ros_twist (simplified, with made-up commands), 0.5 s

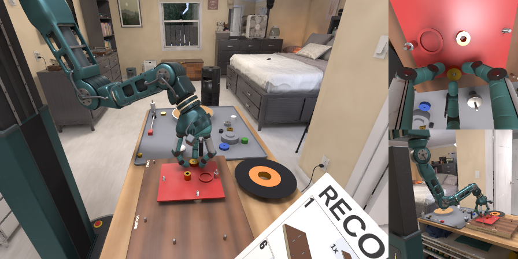R 481 -200 73, 0 0 -100, -78 63 0, 34, tips 0 -25 152, 22 13 153, -22 13 152. Base. Camera 445 -671 423, 7 88 -47, 100 -8 -1

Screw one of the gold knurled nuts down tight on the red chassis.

twist: {linear: {x: 0.000, y: 0.000, z: -0.001}, angular: {x: 0.00, y: 0.00, z: 0.00}}
gripper: {position: 0.025}
thumb: {thumb_x: 0.000, thumb_y: 0.009, thumb_z: 0.001}
index: {index_x: -0.010, index_y: -0.006, index_z: 0.000}
middle: {middle_x: 0.007, middle_y: -0.005, middle_z: 0.000}
cmd_vel: {linear: {x: 0.000, y: 0.000}, angular: {z: 0.000}}
